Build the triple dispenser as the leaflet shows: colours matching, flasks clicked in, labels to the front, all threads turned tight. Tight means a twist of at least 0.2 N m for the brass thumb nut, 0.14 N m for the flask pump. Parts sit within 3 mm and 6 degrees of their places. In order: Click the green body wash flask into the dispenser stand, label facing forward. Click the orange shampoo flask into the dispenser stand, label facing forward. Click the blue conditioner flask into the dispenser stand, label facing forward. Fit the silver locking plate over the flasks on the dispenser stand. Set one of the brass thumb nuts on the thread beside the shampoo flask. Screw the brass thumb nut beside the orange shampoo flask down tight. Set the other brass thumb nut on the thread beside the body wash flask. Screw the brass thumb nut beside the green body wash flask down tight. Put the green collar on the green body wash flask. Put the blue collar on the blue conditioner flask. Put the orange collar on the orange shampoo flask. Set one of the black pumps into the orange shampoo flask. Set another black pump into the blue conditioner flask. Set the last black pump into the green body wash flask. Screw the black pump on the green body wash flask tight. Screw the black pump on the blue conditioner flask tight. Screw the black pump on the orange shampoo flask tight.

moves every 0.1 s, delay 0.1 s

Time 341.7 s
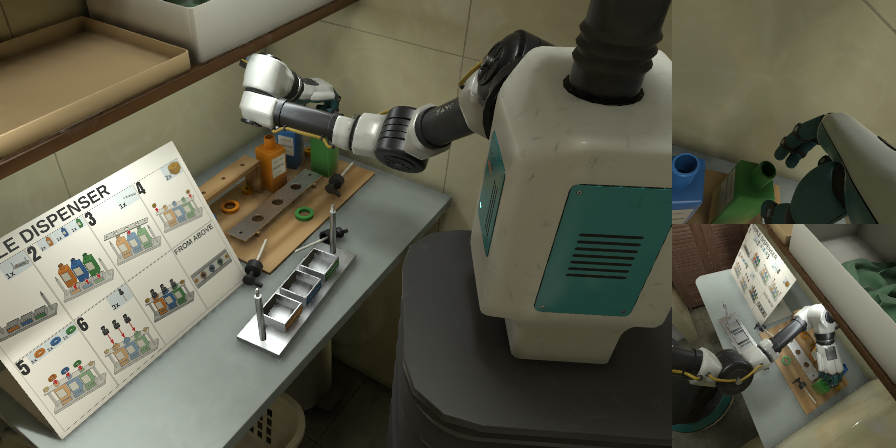C539 R494660541515596522575475561042t515518625i523576626m506575625r490540566l478539560e533631472

R504499505497509504500
R504499503497508503500
R503499502497507503500
R502499502497506503500
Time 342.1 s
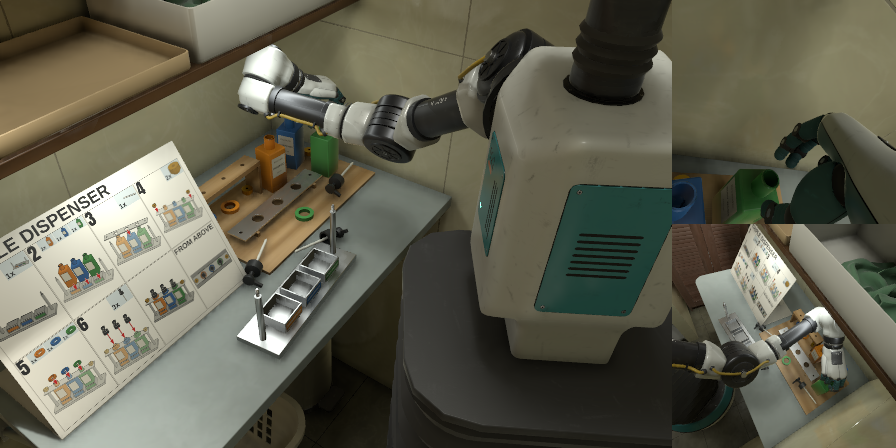C539 R495661545513598515586481547042t515518625i523576626m506575625r490540566l478539560e529627473

R502499501498505503500
R503499501498505503500
R503498501497506503500
R503499501497506503500
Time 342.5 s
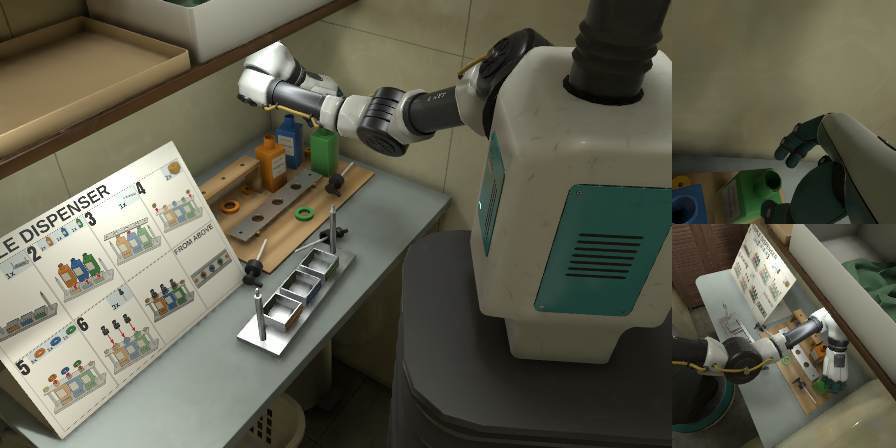C539 R496661546510599510590487541042t515518625i523576626m506575625r490540566l478539560e527624474

R502499500497506504500
R502499499497505504500
R502499499497505503500
R502499499497505503500
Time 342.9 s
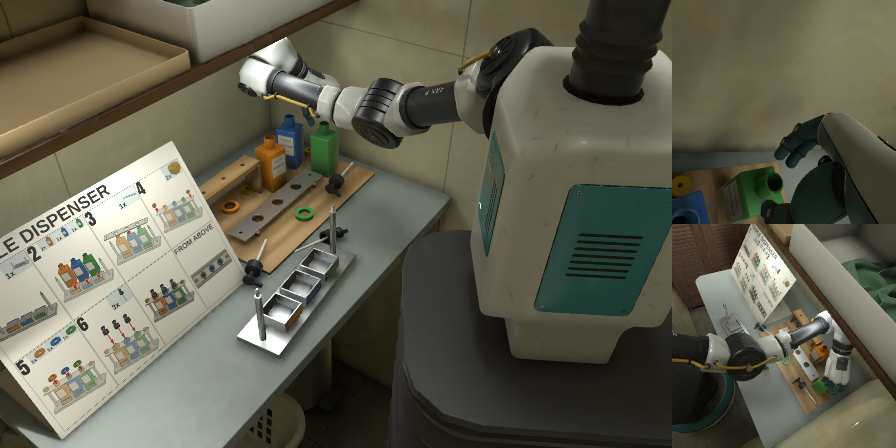C539 R496662547505600505594493533042t515518625i523576626m506575625r490540566l478539560e525621475

R502498499497506504500
R502498499497505504500
R502498499498503502500
hold
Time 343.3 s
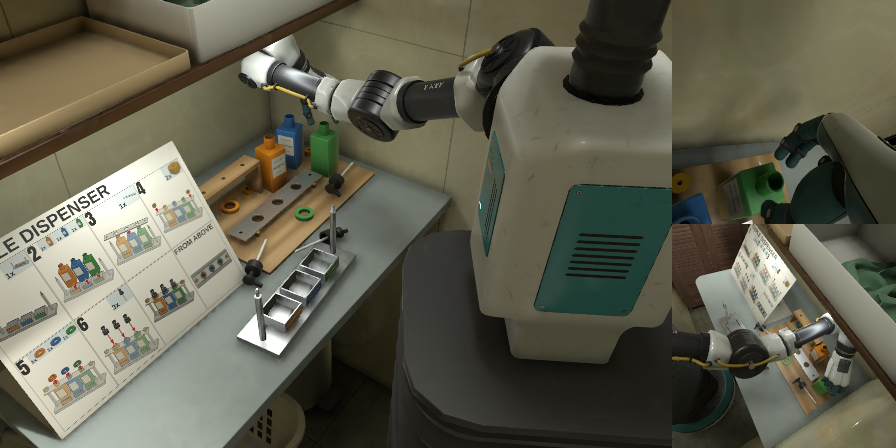C539 R496662547500600500597500526042t515518625i523576626m506575625r490540566l478539560e523618477

R502498498
hold
R502498498501500500500
R501496500505497499500
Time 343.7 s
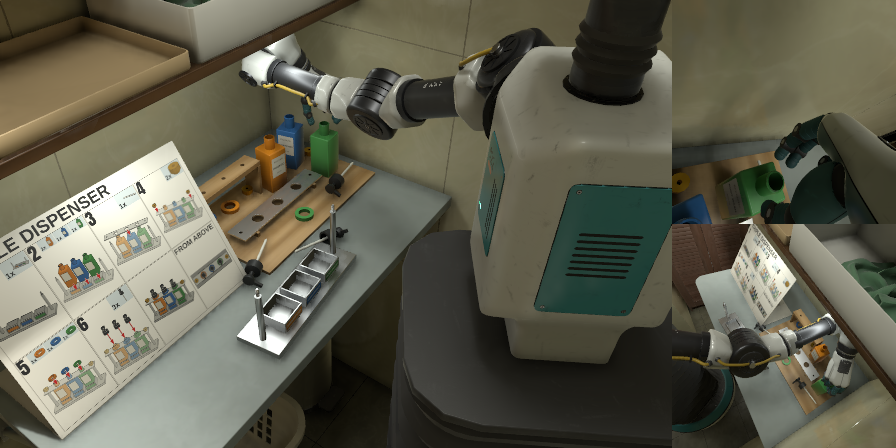C539 R496662547500600500597500525042t515518625i523576626m506575625r490540566l478539560e523617477

R499495503508493498500
R498496504511490499500
R497497504512487500500
R499498503511486501500
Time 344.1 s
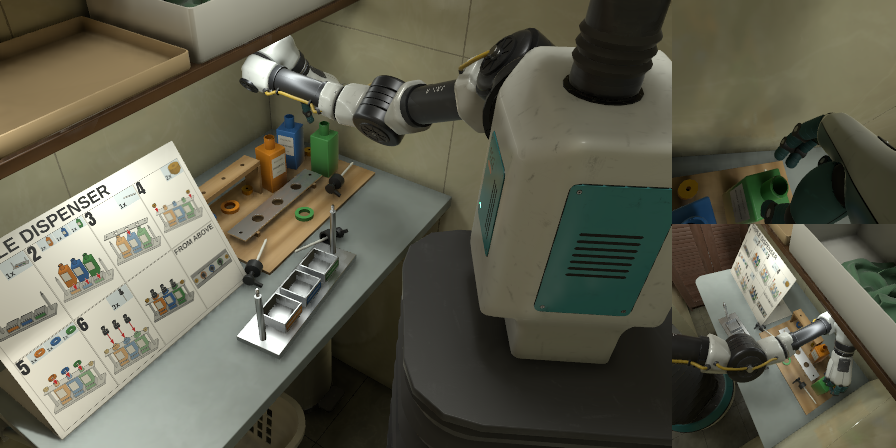C539 R495661549501600510594495533042t515518625i523576626m506575625r490540566l478539560e526621476

R500498501508485502500
R501498498504484502500
R502497496500484502500
R502496494498485501500
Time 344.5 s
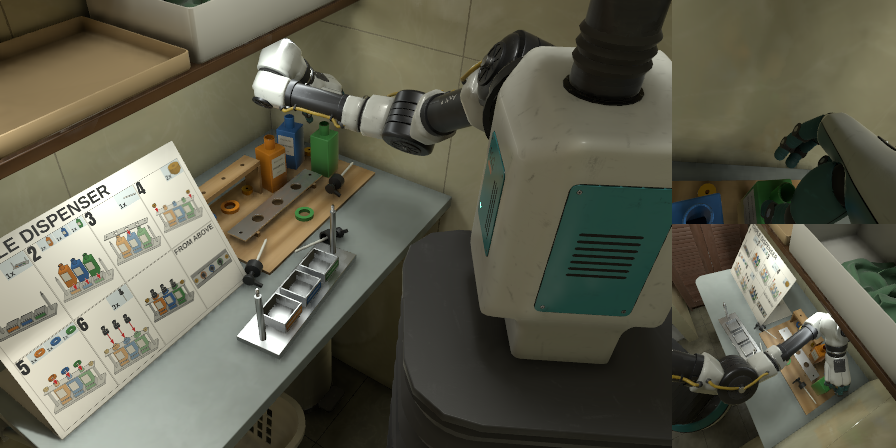C539 R495661550496598521585492552042t515518625i523576626m506575625r490540566l478539560e539627478

R502496494497487500500
R502497494497488499500
R502497494497489498500
R502498495497491498500
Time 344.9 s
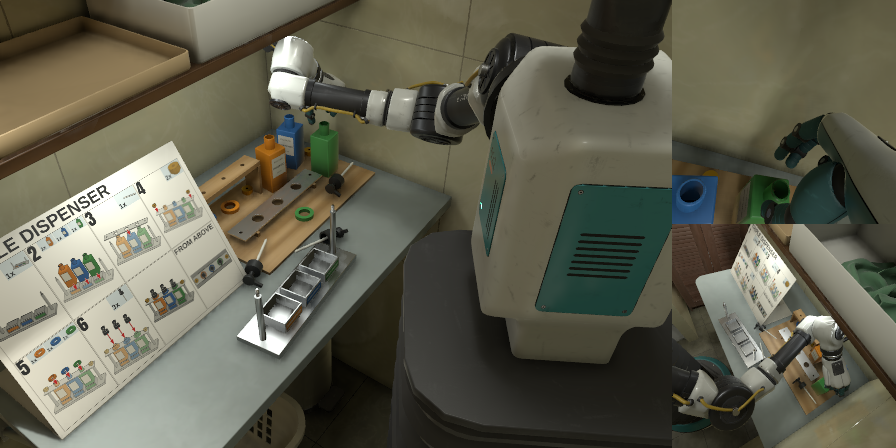C539 R495661548492598518574494567042t515518625i523576626m506575625r490540566l478539560e551625482

R502498496497492497500
R502499497497493497500
R502500497497494497500
R502500498497494497500
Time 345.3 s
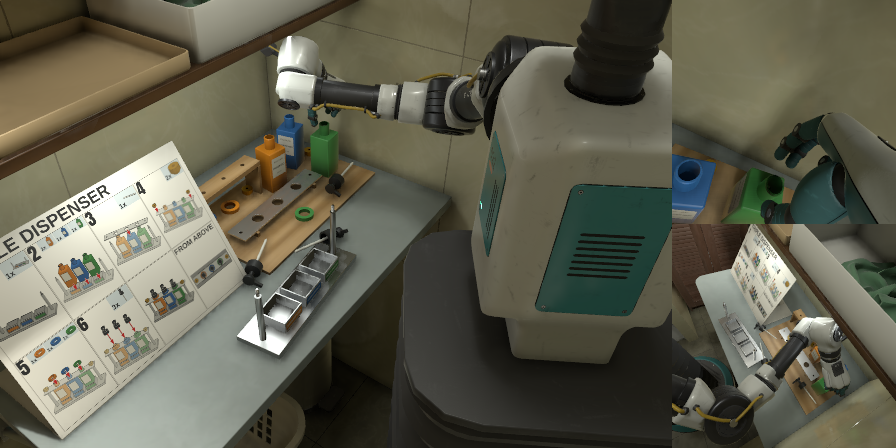C539 R496661547494599512564494577042t515518625i523576626m506575625r490540566l478539560e555622485

R502499498497494497500
R503499498496495498500
R502500499496495498500
R501499500496494498500
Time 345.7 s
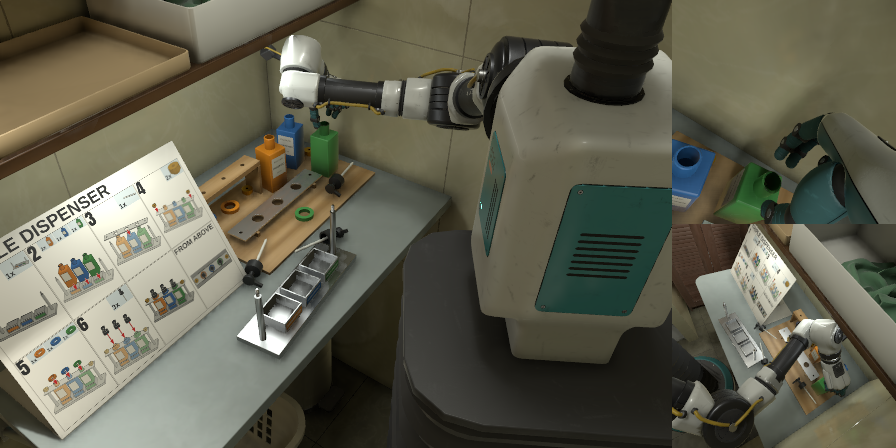C539 R497662546497600507557496582042t515518625i523576626m506575625r490540566l478539560e557620486

R500499499496494498500
R500499499
hold
hold
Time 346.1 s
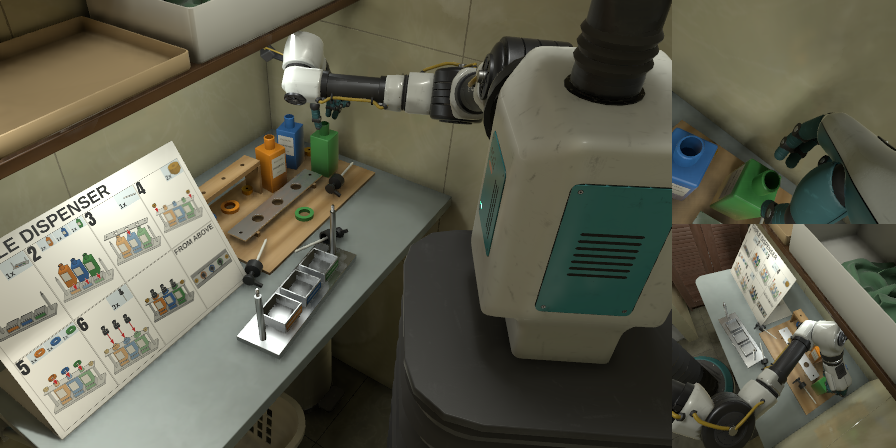C539 R497662546499600501551499586042t515518625i523576626m506575625r490540566l478539560e558619487

hold
hold
hold
R502498499499500500500
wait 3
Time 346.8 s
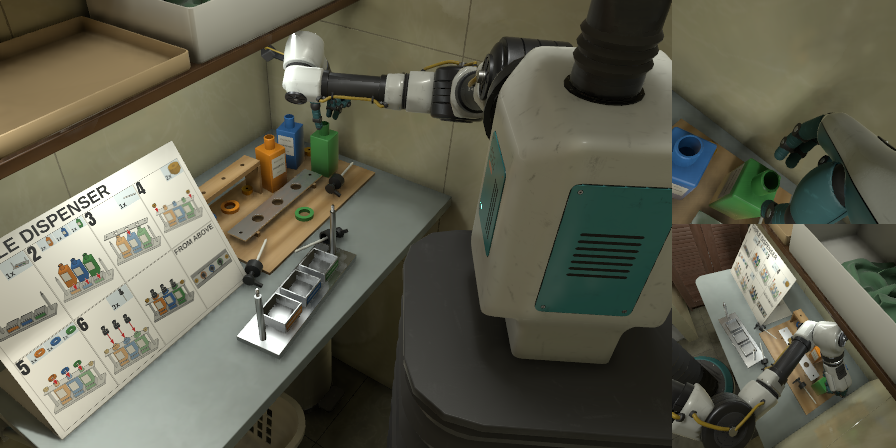C539 R497662546499600500551500586042t515518625i523576626m506575625r490540566l478539560e558618488

R499500499
R498502500
R499505499
R500507499
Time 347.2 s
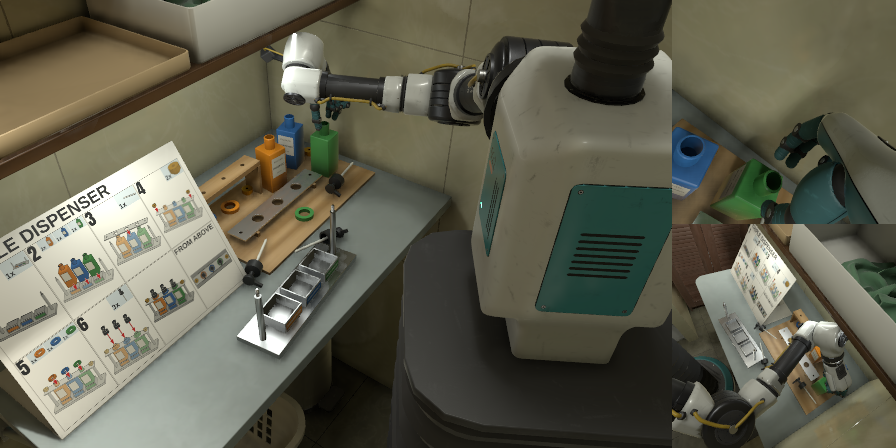C539 R497663546499600500551500586042t515518625i523576626m506575625r490540566l478539560e557619487

R500509499
R500509499
R500507498
R501504499
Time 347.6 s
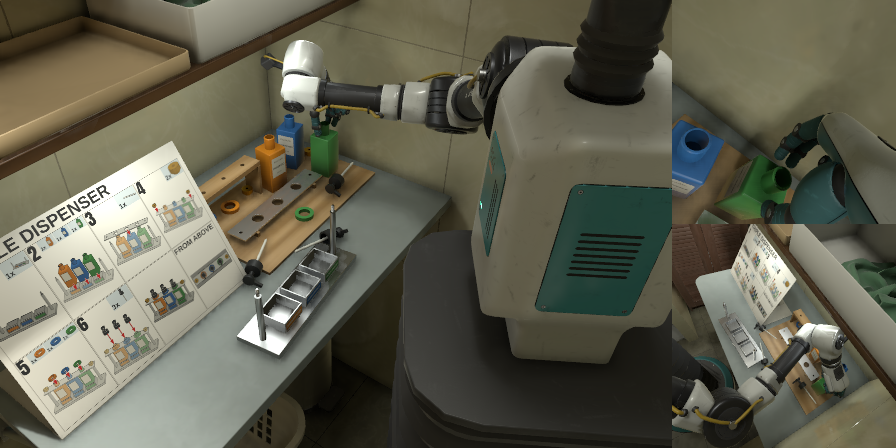C539 R497667546499600500551500586042t515518625i523576626m506575625r490540566l478539560e556622485

hold
hold
R500499498
hold
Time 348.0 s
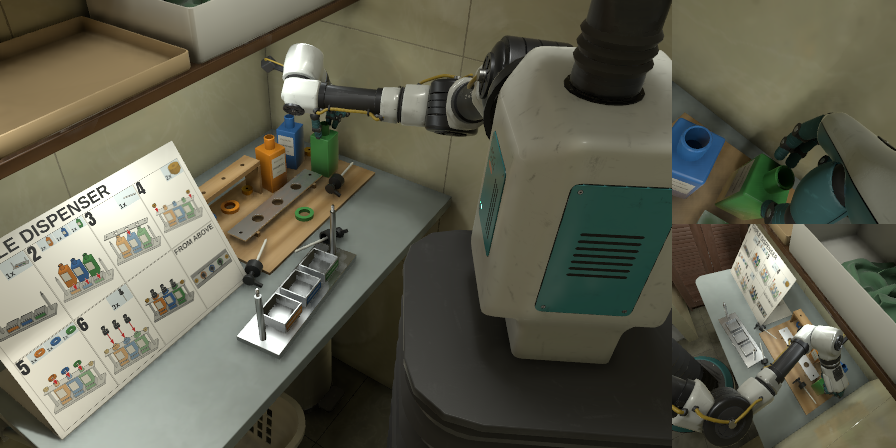C539 R497668547500600500551500586042t515518625i523576626m506575625r490540566l478539560e556623484

Rt500507500i500493500m500495500
hold
Rt500507500i500493500m500495500
Rt500506500i500498500m500495500
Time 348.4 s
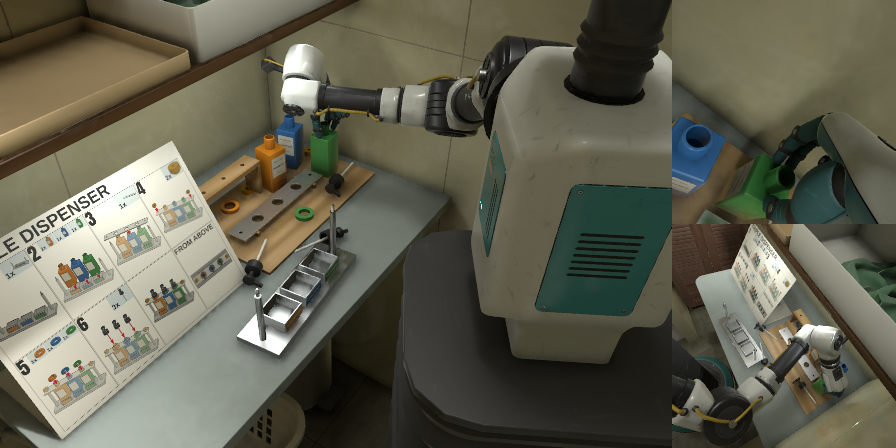C539 R497669546500600500551500586031t515524625i523570626m506571625r490540566l478539560e556623484

Rt500505500i500499499m500495500
Rt500505500m500495500
Rt500505500m500495500
Rt500506500m500495500
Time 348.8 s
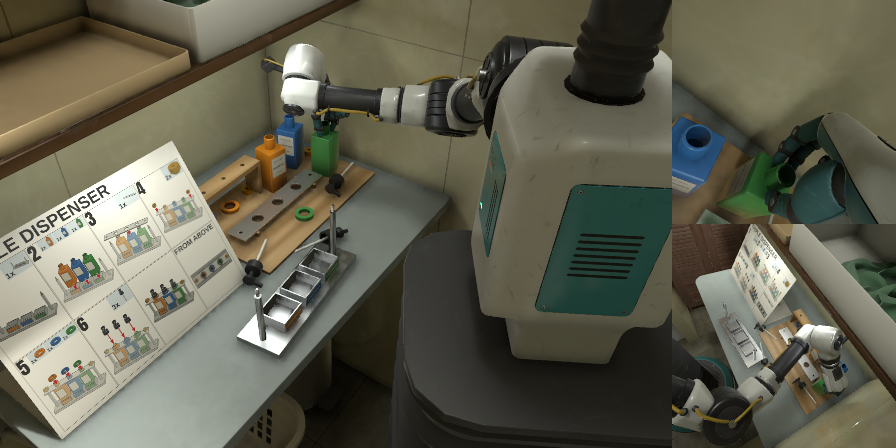C539 R497669546499600500551500586022t515530625i523568625m506565625r490540566l478539560e556623484

Rt500502499m500499499
Rt501507498i500498500m500497499r500500499l500500499
Rt501511496i500496499m500495497r500500497l501500497
Rt500509497m500495498
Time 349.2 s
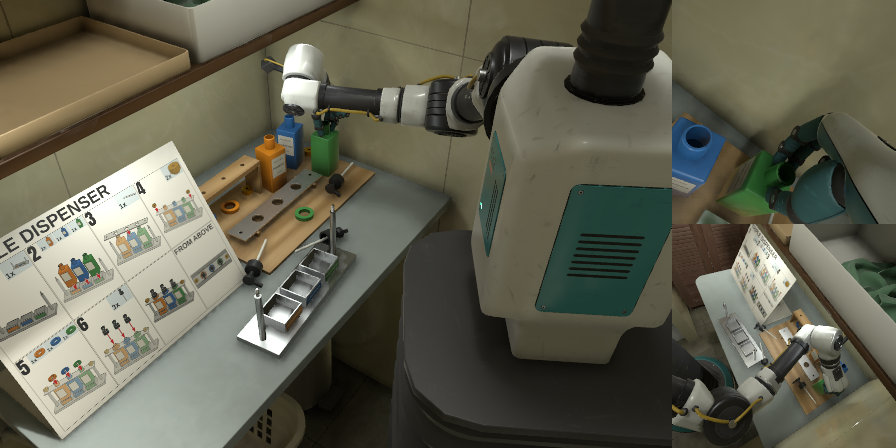C539 R497669546499600500551500586018t515532624i523567625m506564626r490540566l478539559e556623484

Rt500506498r500500497l501501497
Rt500507498r500500497
Rr500500497l501500498
Rt500508498r500500497l500500498
Rm500495498l500500498
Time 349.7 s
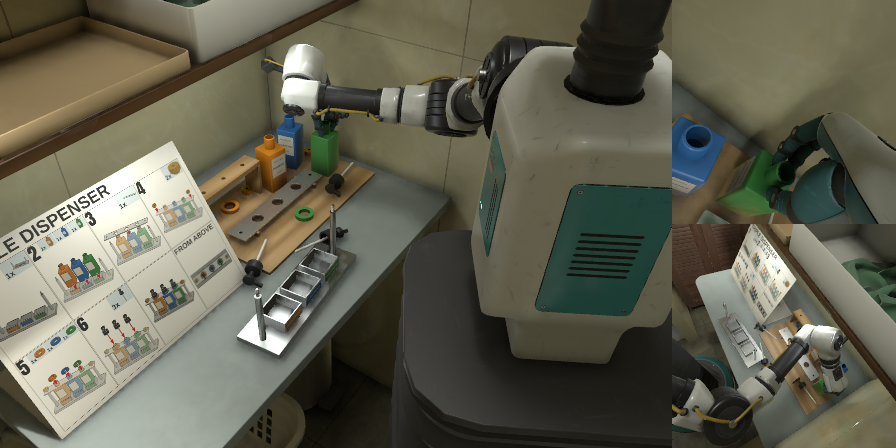C539 R497669546499600500551500586017t515533624i524567625m506563625r490540561l479540555e556623484

R500497499r500501497l500500498
R500492499t500509497i499497499l500501498
R501486499501499499500i499496499r500501498l500501498
R501485499503496499500m500494498r500501498
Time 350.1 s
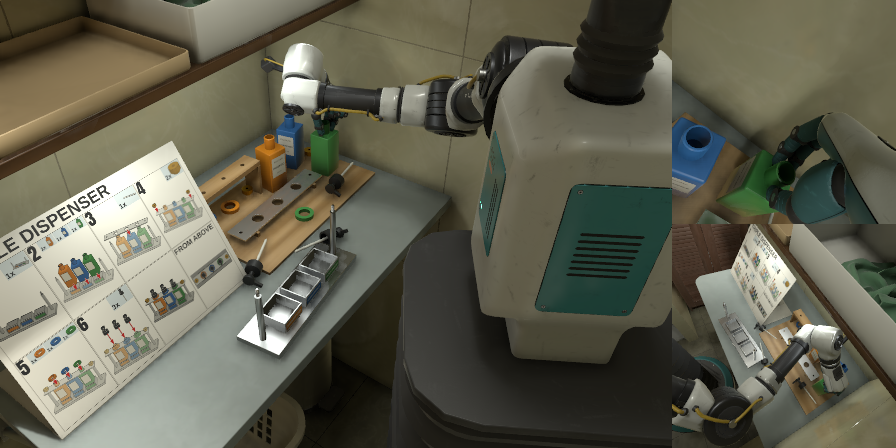C539 R497668546499600500551500586017t515533624i524567625m506563625r490541558l479540553e556623484

R501488498504494499500l500501499
R500490495506490499500r499501499
R498489490507487499500t500510497r499502499
R494487477504485499500
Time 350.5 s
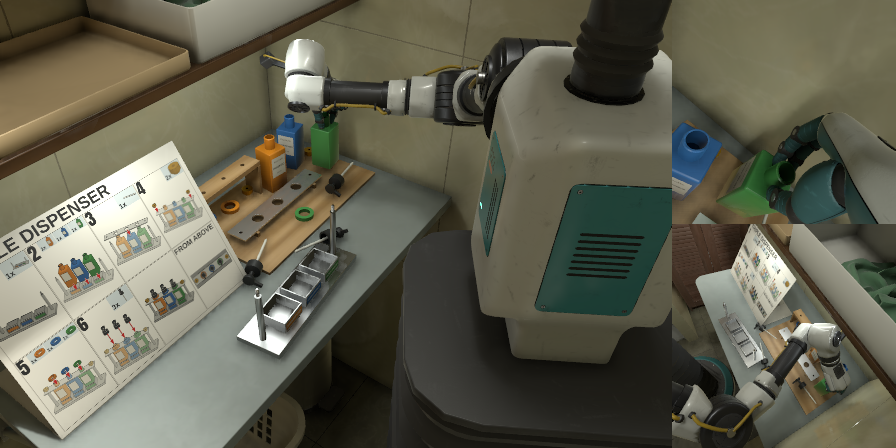C539 R497663546501600506543494590017t515533624i523566625m507563625r490542556l478542551e561619487

R488484465501484499500
R482486455496484499500t500511497
R477489449492484499500
R475490448493483499500i500496499
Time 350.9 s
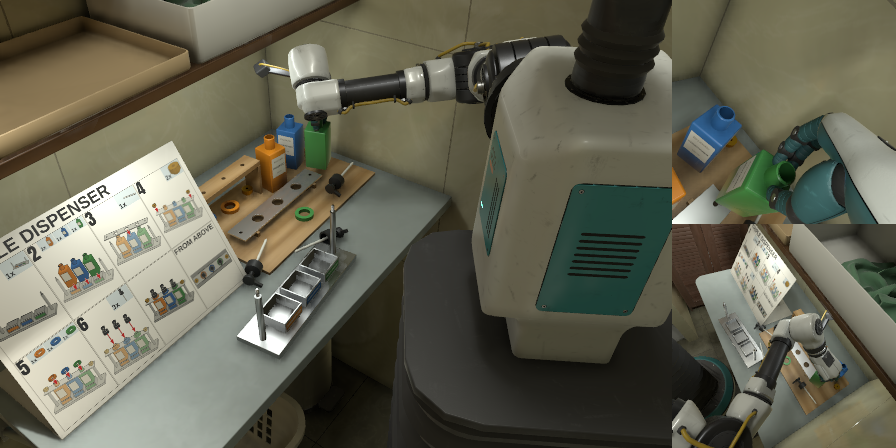C539 R492658534500600509521491597017t515533624i523566625m507563625r490543556l478542551e567610491

R474489447495481500500
R475488448498480500500
R475486449500479500500
R476485451501481501500
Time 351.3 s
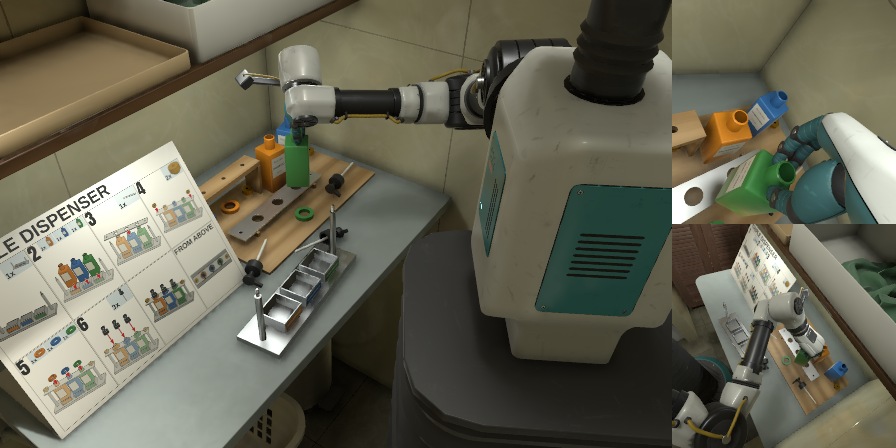C539 R482654512500600502495498600016t515533624i524566625m507563625r490543556l478542551e563624484

R478485456502484502500
R482487465503488503500
R487489475503492503500
R494494487
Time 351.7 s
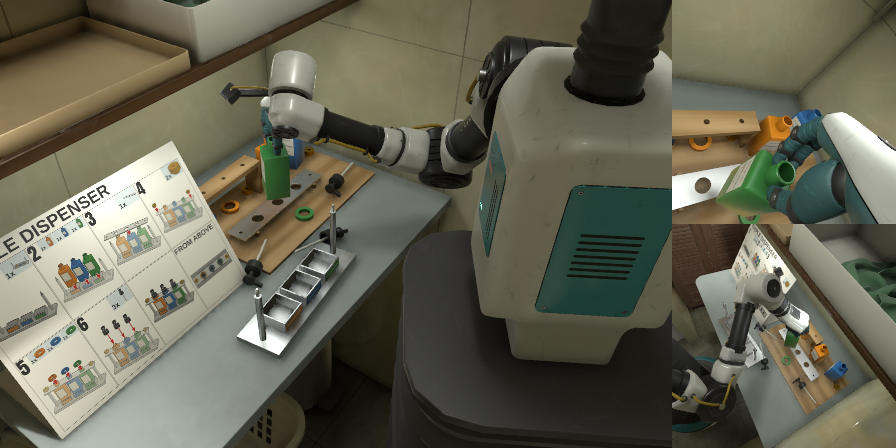C539 R472648494497600504472495596016t515533624i524566625m507563625r490543556l478542551e551641467

R498497495
hold
hold
hold
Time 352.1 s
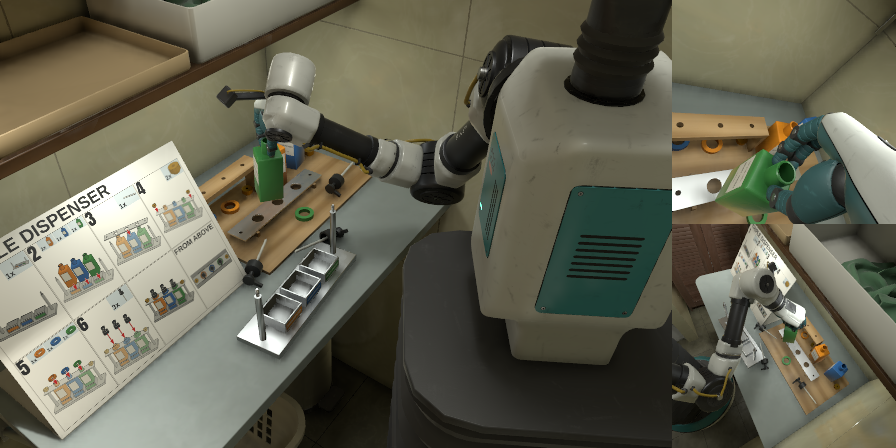C539 R471647491495600506469493595016t515533624i524566625m507563625r490543556l478542551e549644463

hold
Rm499493497
R499499498
hold
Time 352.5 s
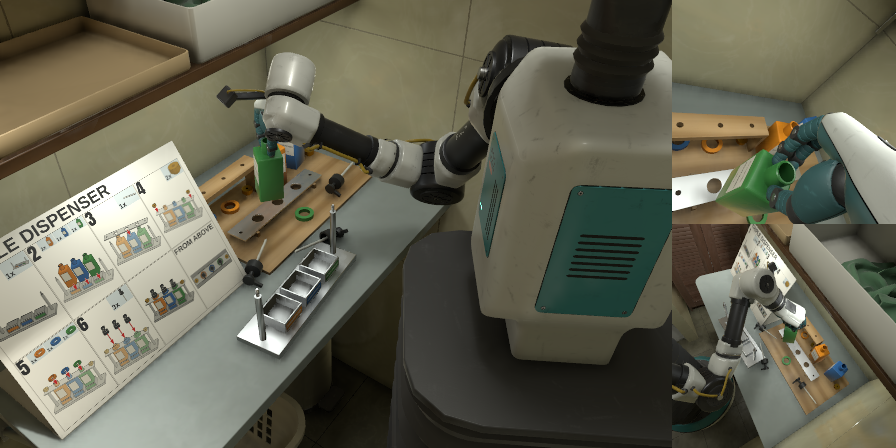C539 R471647491495600506469493595016t515533624i524566625m506563625r490543556l478542551e549644463

hold
hold
B497499502
B488497506
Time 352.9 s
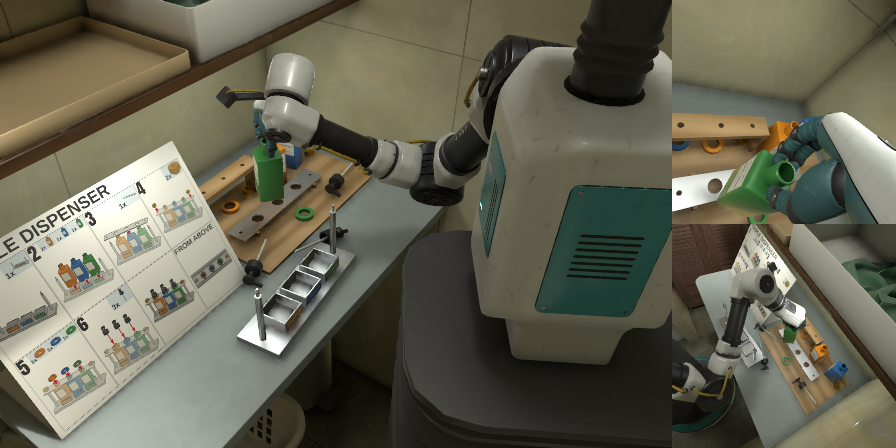C539 R470647491495600505469493595016t515533624i524566625m506562625r490543556l478542551e548644463

B476495512
B464492519
B454489523
B448488526
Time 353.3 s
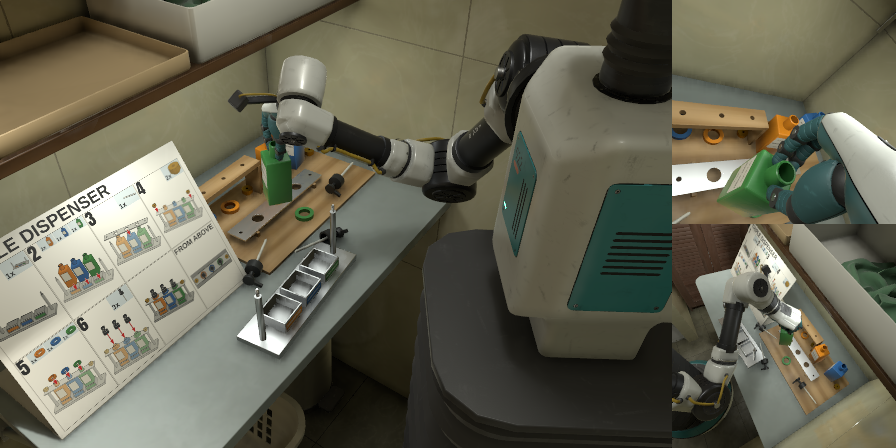C539 R476647489495600505465493593016t515533624i524566625m506562625r490543556l478542551e555644464

B445487528
B446487528
B451488526
B458490522
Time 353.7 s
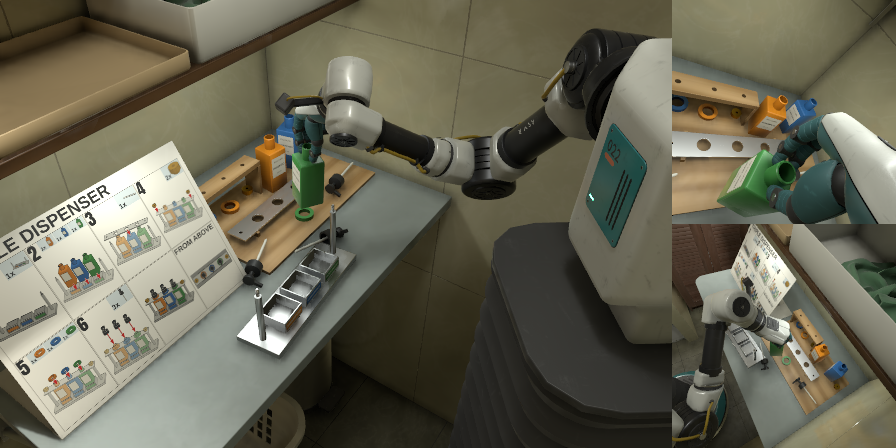C539 R492647486494600505457493590016t515533624i524566625m506562625r490543556l478542551e571644467

B468493517
B480496511
hold
hold
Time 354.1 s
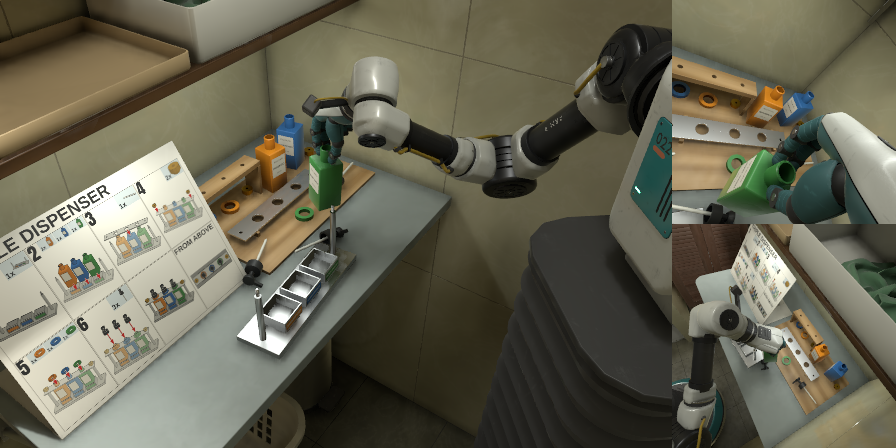C539 R499647484494600504453493588016t515533624i524566625m506562625r490543556l478542551e579645468

R496500497500499499500 B500500500
R497499497499495499500
R498499496498490498500
R494500493498484498500
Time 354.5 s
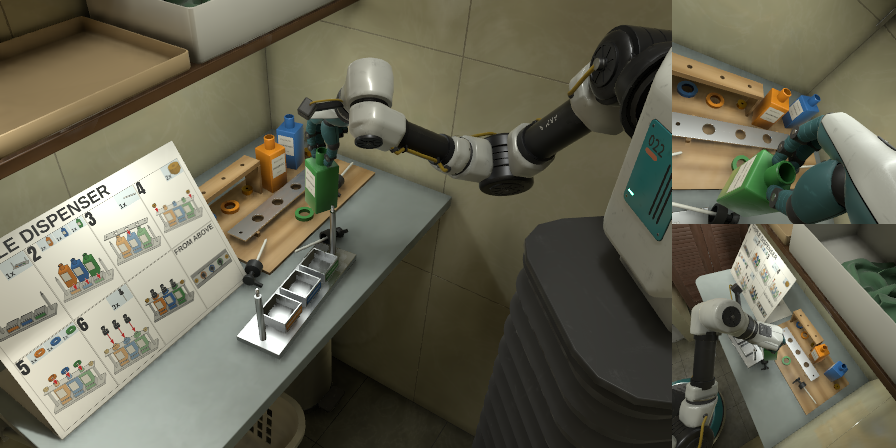C539 R497648483495600503449495586016t515533624i524566625m506562625r490543556l478542551e580644470

R489502490498479498500
R487503488499475498500
R486503486499473499500
R488504485499471500500
